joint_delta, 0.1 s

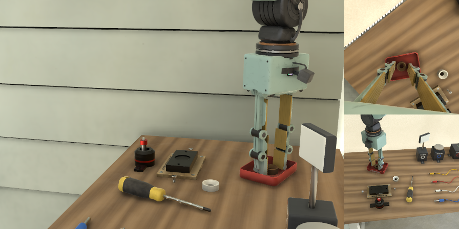R joints 42 57 76 0 47 -88, 738 -627 883, 0 0 -100, -73 69 0, 48. Torso joints 161. Camera -237 -620 1234, 94 21 -25, 22 -98 0

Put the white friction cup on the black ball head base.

R500497500500503500499
